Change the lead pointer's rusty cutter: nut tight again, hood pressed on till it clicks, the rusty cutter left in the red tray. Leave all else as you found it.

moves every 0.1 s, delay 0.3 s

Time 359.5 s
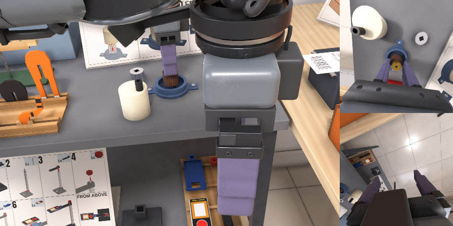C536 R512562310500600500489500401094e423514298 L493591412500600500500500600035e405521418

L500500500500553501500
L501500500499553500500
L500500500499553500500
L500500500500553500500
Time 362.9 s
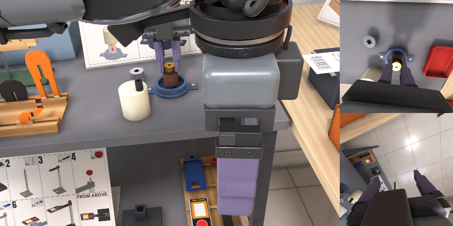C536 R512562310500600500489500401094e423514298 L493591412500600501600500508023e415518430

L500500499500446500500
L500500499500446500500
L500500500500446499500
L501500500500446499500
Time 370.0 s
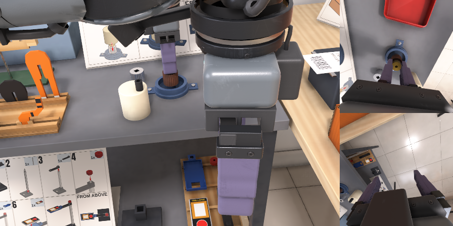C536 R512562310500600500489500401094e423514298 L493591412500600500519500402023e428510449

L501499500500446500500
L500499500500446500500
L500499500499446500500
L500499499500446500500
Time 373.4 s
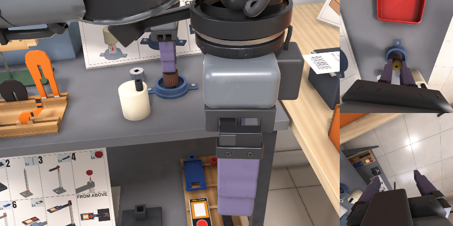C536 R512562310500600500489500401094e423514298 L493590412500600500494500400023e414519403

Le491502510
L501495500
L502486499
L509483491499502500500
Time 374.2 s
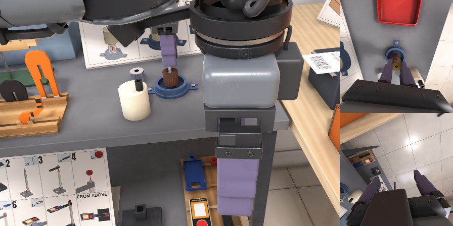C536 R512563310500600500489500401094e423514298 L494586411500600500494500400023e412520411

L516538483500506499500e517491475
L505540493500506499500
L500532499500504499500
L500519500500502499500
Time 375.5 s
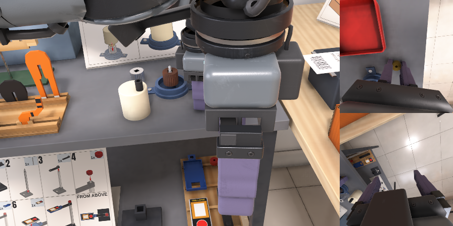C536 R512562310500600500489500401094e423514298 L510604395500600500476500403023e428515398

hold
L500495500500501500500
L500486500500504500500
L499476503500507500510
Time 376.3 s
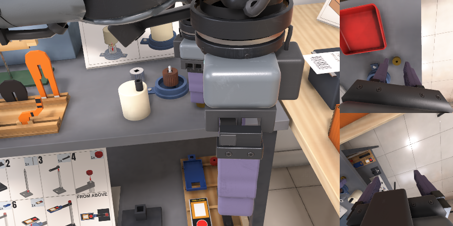C536 R512562310500600500489500401094e423514298 L509596395501600500469500405042e426516400

L468497532500516500500
L473509527500514500500
L484521516500512501500
L494526506500509501500
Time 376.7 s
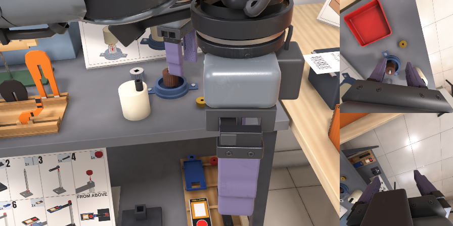C536 R512562310500600500489500401094e423514298 L501586403500600500450500414052e415520411

L499523502500504500500
L500516501
hold
L500501500
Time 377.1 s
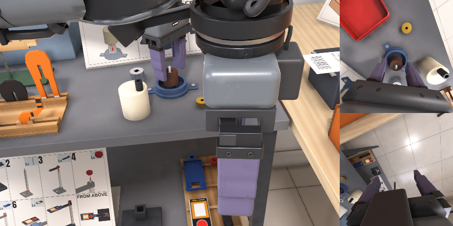C536 R512562310500600500489500401094e423514298 L493593412500600500435500424052e407520411

L500500500500500500460
L499500500500500500460
L500500500500500500460
hold
hold
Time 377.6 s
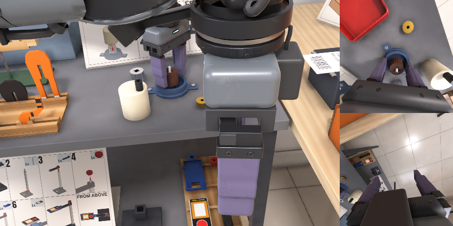C536 R512562310500600500489500401094e423514298 L493598412500600500434500425052e408520409

L500499500500500500460
hold
hold
hold
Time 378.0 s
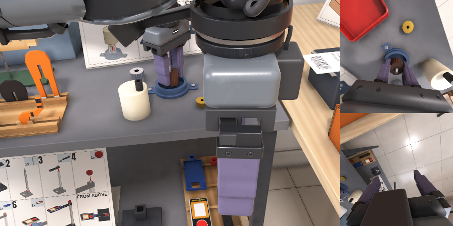C536 R512562310500600500489500401094e423514298 L493598412500600500434500425033e408520409

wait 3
L500490500
L500479500
L500472500
L502471500
L513475501
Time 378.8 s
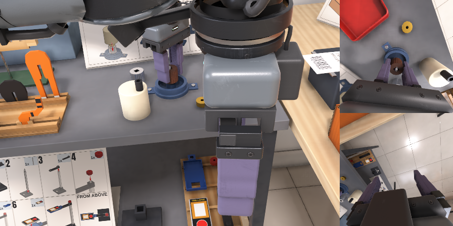C536 R512562310500600500489500401094e423514298 L493596412500600500434500425033e407520409

L526480503
L540487504
L548494504
L550499504
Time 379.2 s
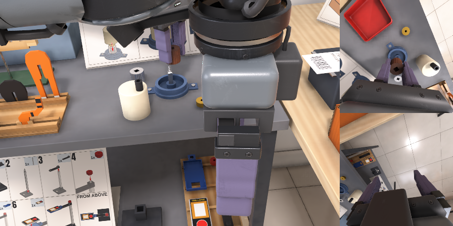C536 R512563310500600500489500401094e423514298 L495584412500600500434500425033e408520415

L549504504e546486493
L544513504
L536520504
L522522502
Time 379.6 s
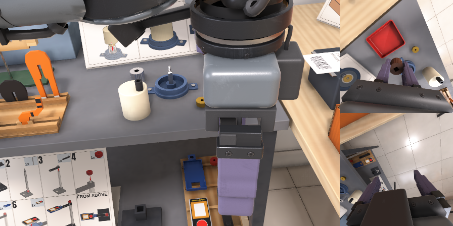C536 R512562310500600500489500401094e423514298 L515581413499600500434499425033e428517413

L509520501
L501513500
L500504500
hold
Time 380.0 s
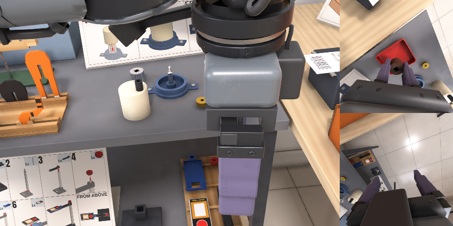C536 R512562310500600500489500401094e423514298 L531589414499600500434499425033e445509410

hold
L498509501
L497519501
L498521500
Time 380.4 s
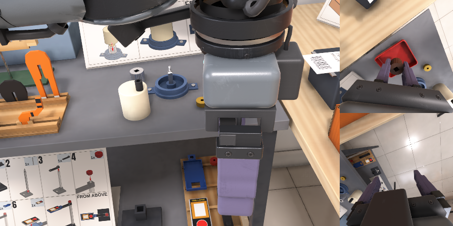C536 R512562310500600500489500401094e423514298 L532592414500600500434500425033e447508410

L500516500
L500509501
hold
hold
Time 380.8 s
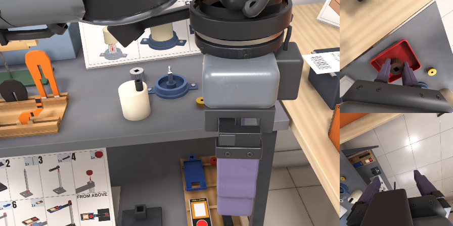C536 R512562310500600500489500401094e423514298 L531600414500600500434500425033e449507409

hold
L500500500500500500511
hold
hold
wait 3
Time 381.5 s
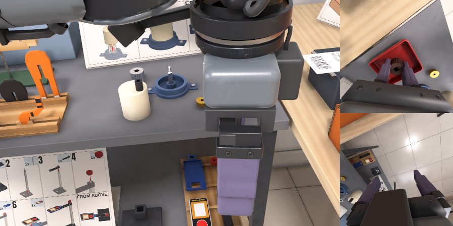C536 R512562310500600500489500401094e423514298 L531601414500600500434500425033e450506410

L500494500500501500500
L500482500
L495473501500502500500
L483469502500504500500
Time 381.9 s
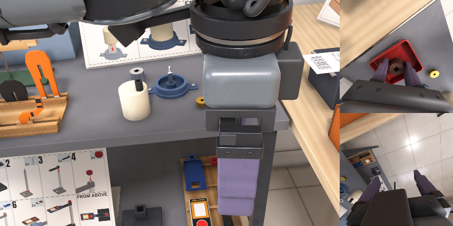C536 R512562310500600500489500401094e423514298 L531601414500600500434500425044e450506410

L468474503500505500508
L454486505500504500500
L447494506500504501500
L444499506500505501500
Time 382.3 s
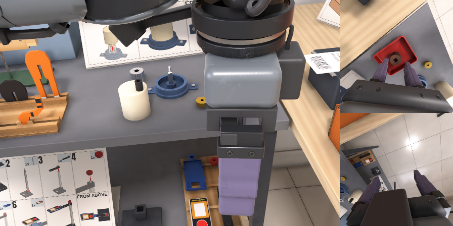C536 R512562310500600500489500401094e423514298 L528590415501600500431500427044e441511410

L444501506500505501500
L444501506500504501500
L446503506500504500500
L448507506500505500500
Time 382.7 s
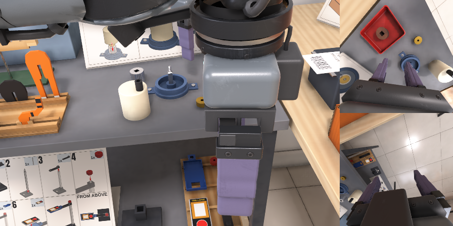C536 R512562310500600500489500401094e423514298 L506586418501600500426500432052e417519414

L456511504500505501500
L471515503500504501500e474495493
L485515502500503500500
L494510502
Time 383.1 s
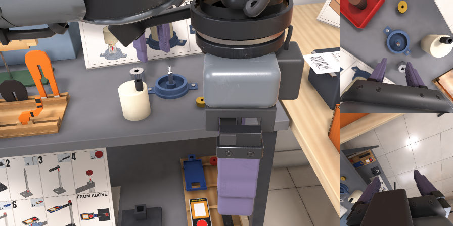C536 R512562310500600500489500401094e423514298 L485587421501600500422501437052e394520414

L499505500500501500500
hold
hold
hold
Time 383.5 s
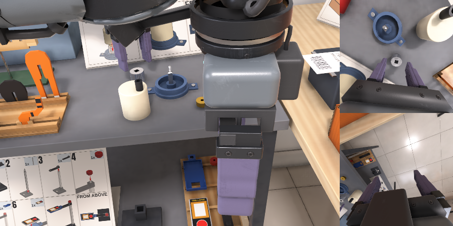C536 R512563310500600500489500401094e423514298 L473593423500600500419500441052e386519411

L500509500
L500518501
L500520501
L500517501
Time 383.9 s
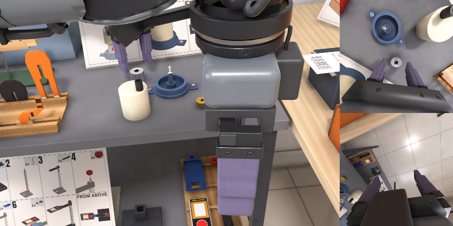C536 R512562310500600500489500401094e423514298 L473594423500600500419500442052e386519411

L500510500
hold
hold
L500499500500500500460
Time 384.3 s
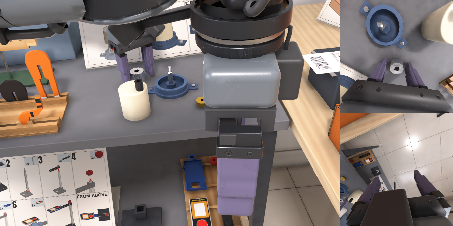C536 R512562310500600500489500401094e423514298 L473602423500600500419500442052e389519409

L500500500500500500460
L500500500500500500460
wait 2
L500500500500500500460
hold
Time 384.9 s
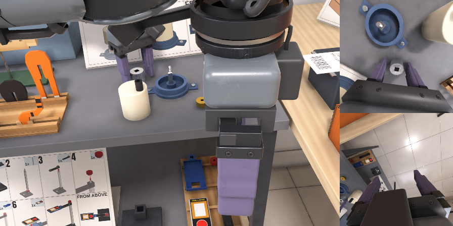C536 R512562310500600500489500401094e423514298 L473602423500600500419500442052e389519408

hold
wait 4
L500493500500495500500
L500485500500490500500
L500480500500486500500
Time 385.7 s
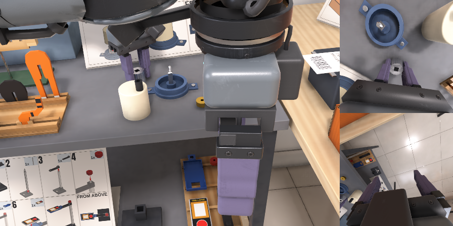C536 R512562310500600500489500401094e423514298 L473602423500600500419500442032e389519408

L501478500500484500500
L504475498500482500500
L507474497500482501500
L512476495500482501500
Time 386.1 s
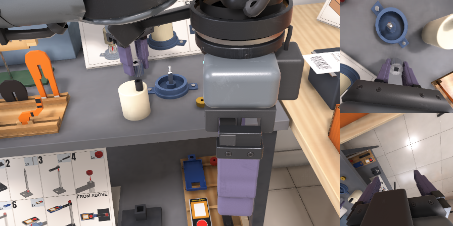C536 R512562310500600500489500401094e423514298 L473596423500600500427500431032e388519409

L517479492500482500500
L522486489500482500500
L525493488500482500500
L525498488500482500500
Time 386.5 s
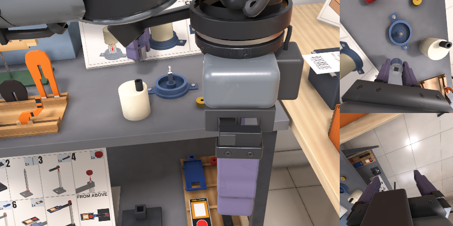C536 R512562310500600500489500401094e423514298 L477584421500600500452500412032e389519415

L523501489500482500500
L519504490500482500500
L516506492500483500500
L510507495500485500500
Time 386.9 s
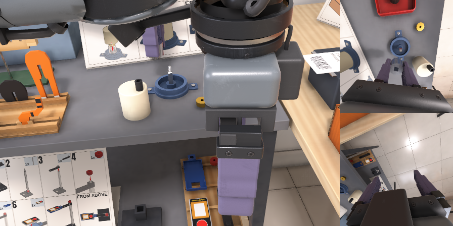C536 R512562310500600500489500401094e423514298 L488582415500600500479500402032e401520418

L505508498500488500500
L501505500500493500500
L500501500
hold
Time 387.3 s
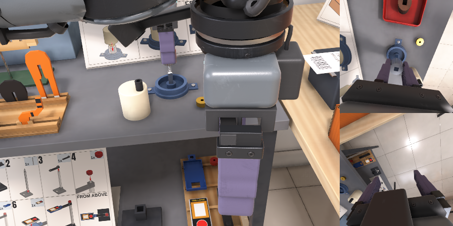C536 R512562310500600500489500401094e423514298 L493585412500600500504500400032e409520414

hold
L500503500
L500507500
L500509500
L500509500
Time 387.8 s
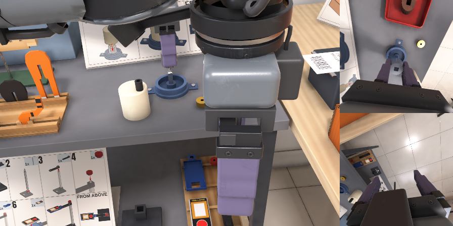C536 R512562310500600500489500401094e423514298 L494586412500600500508500400032e410520412

L500509500
L500508500e498500495
hold
L500501500
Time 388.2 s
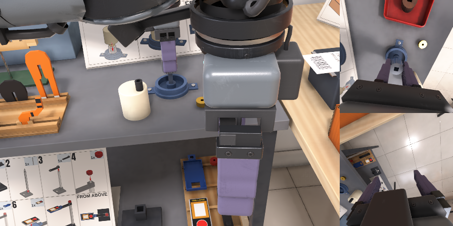C536 R512562310500600500489500401094e423514298 L493590412500600500508500400032e410520408

hold
hold
L500505500
L500511500
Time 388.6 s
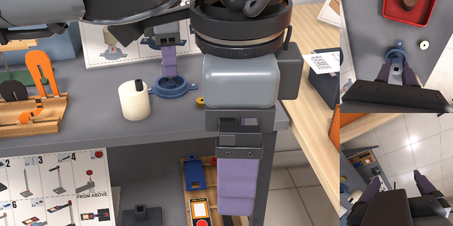C536 R512562310500600500489500401094e423514298 L493592412500600500507500400032e410520407

L500513500
L500510500
L500506501
hold
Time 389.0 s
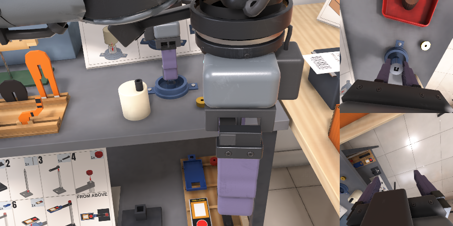C536 R512562310500600500489500401094e423514298 L493595412500600500508500400032e410519405

L500501500
hold
L500501500500500500513
hold
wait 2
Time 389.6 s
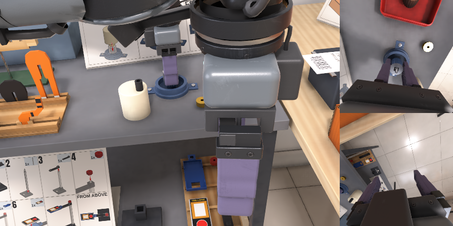C536 R512563310500600500489500401094e423514298 L494597412500600500507500400032e411519403

hold
hold
L500498500
L500490500500501500500
L501480499500503500500
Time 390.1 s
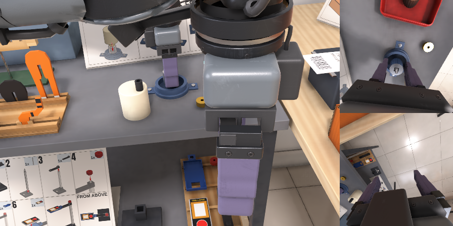C536 R512562310500600500489500401094e423514298 L494598412500600500507500400045e411519403

L505474495500506500500
L511475489500508500496
L522484478500509500500
L531495470500509500500
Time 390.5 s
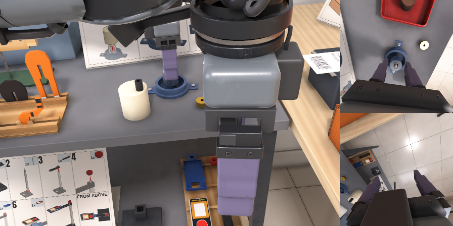C536 R512562310500600500489500401094e423514298 L494591411500600500504500400045e410520406

L531508469500509500500
L525519475500509500500
L515522485500510500500
L506519493499509499500e505497492
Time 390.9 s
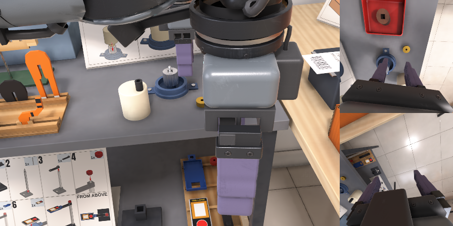C536 R512562310500600500489500401094e423514298 L504586401500600500490500400041e418519409

L501513498499505499500
L499507500
L500503500
hold
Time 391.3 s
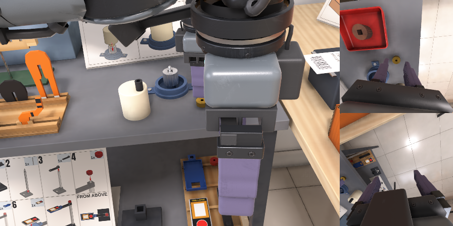C536 R512562310500600500489500401094e423514298 L510595395500600500477500403041e426516401

hold
hold
L500508500
L500515500
L500516500
